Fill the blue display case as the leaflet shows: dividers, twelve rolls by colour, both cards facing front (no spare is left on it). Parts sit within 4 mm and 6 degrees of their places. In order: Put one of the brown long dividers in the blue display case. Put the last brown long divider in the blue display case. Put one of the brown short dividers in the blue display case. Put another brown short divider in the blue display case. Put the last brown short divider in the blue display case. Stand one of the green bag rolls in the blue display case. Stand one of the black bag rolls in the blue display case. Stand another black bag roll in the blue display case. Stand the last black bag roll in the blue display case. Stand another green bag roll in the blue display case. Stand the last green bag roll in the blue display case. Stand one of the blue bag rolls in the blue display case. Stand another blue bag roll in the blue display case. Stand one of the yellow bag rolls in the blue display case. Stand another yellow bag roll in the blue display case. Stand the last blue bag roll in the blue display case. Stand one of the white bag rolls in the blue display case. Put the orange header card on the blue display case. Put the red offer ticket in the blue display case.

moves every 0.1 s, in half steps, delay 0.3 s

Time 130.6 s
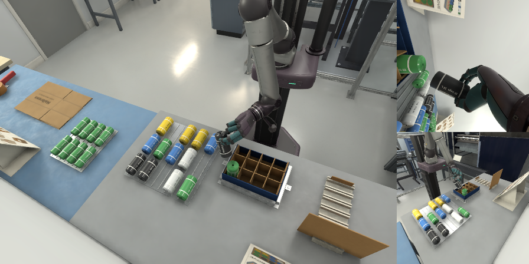C551 R510685381408538489497466406041t515520624i524575625m506575625r490542556l478542551e540589438

R548514454525466522500
R528512473516478514500
hold
R504502497
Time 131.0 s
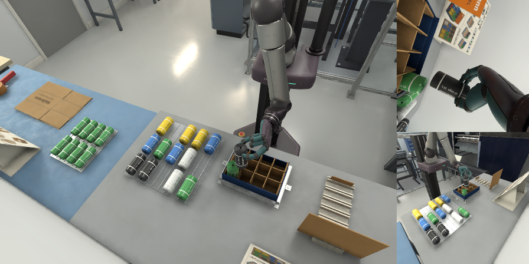C551 R525686367408523469530493405041t515520624i524575625m506576625r490542556l478542551e546590433

hold
hold
hold
hold
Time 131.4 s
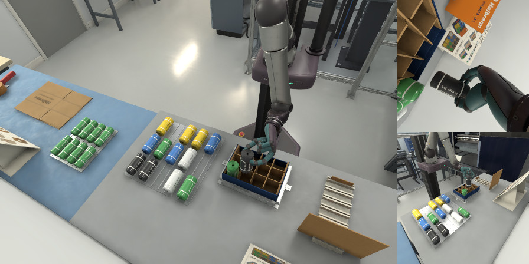C551 R527687364409520464537500407041t515520624i524575625m506576625r490542556l478542551e547590432

hold
R497498506
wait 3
R498498502
hold
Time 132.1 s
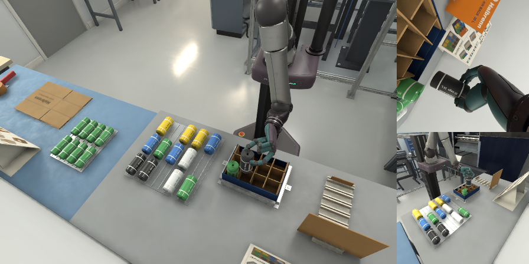C551 R527687364409520464537500407041t515520624i524575625m506576625r490542556l478542551e547590432

R498502502
R500524502
R500548500502500500500
R500568500
R498574500
R499572504e482570453
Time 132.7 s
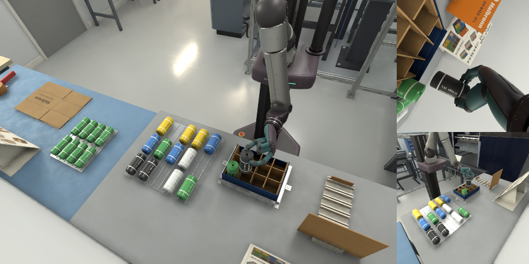C551 R527691364409520464537500407041t515520624i524575625m506576625r490542556l478542551e546593430

R499570504e481568459
R499570504
R500572502
R500564502
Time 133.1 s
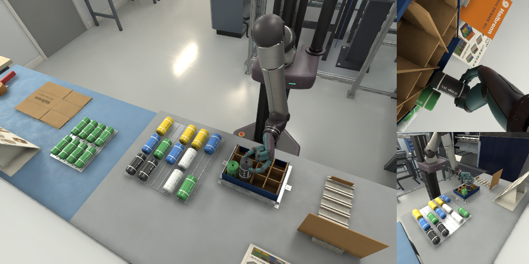C551 R527703364409521464537501407041t515520624i524575625m506576625r490542556l478542551e543604422

R500548502
R500526502
R499510504
hold
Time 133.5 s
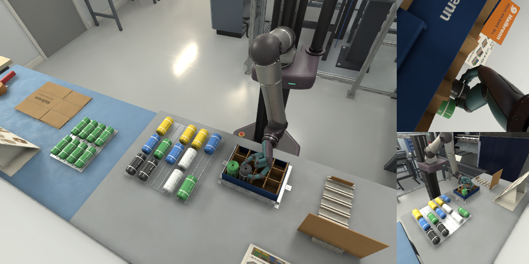C551 R527715364409520464537501407041t515520624i524575625m506576625r490542556l478542551e542615416

hold
Rt502526493i499487498m499487496r500501500
Rt501509499i500496500m500495499
Rt500499500i500501500m500501500r500499500
Rt500497500i500503500m500503500r500499500
Rt500496500i500505500m500505500
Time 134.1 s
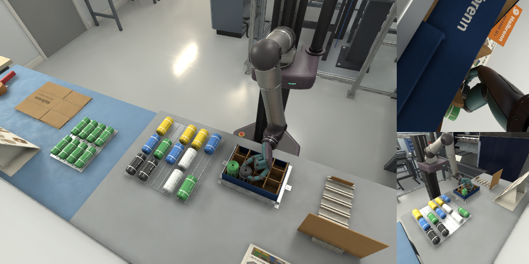C551 R527716364409520464537501407041t515519624i524575625m506576625r490542556l478542551e542617415

Rt500494500i500506500m500506500r500500503l500498504
Rt500495500i500503500m500503500r500499504l500499503
Rt500498500i500500499m500500499r500499508l501498506
Ri500498500m500498500l500500503
